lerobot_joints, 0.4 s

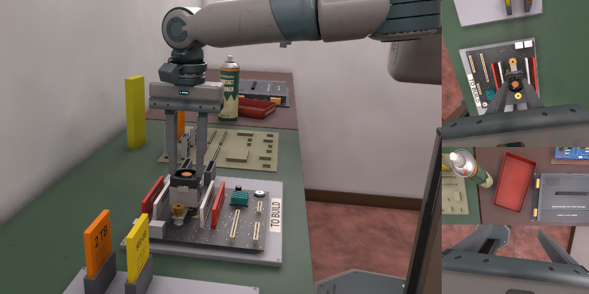R joints 102 59 -86 124 -76 98 -113, 472 -300 270, 0 0 -100, 0 -100 0, 128. L joints 90 78 -99 86 -89 81 -75, 525 636 106, 0 1 -100, 99 13 0, 40. Torso joints 789. Base. Camera 266 1342 411, 25 -91 -33, -96 -27 3
{"right_j1.pos": 102.3, "right_j2.pos": 58.8, "right_j3.pos": -86.1, "right_j4.pos": 124.3, "right_j5.pos": -76.4, "right_j6.pos": 98.3, "right_j7.pos": -113.3, "right_grip.pos": 100, "left_j1.pos": 90.3, "left_j2.pos": 77.8, "left_j3.pos": -99.2, "left_j4.pos": 85.7, "left_j5.pos": -89.4, "left_j6.pos": 81.2, "left_j7.pos": -74.6, "left_grip.pos": 32, "t1.pos": 789.3, "forward.pos": 0.0, "left.pos": 0.0, "turn_left.pos": 0.0}

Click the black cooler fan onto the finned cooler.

{"right_j1.pos": 102.5, "right_j2.pos": 58.6, "right_j3.pos": -86.0, "right_j4.pos": 124.0, "right_j5.pos": -76.1, "right_j6.pos": 98.5, "right_j7.pos": -113.3, "right_grip.pos": 100, "left_j1.pos": 90.2, "left_j2.pos": 77.9, "left_j3.pos": -99.0, "left_j4.pos": 86.4, "left_j5.pos": -89.5, "left_j6.pos": 81.4, "left_j7.pos": -74.0, "left_grip.pos": 32, "t1.pos": 787.2, "forward.pos": 0.1, "left.pos": -0.1, "turn_left.pos": 0.0}
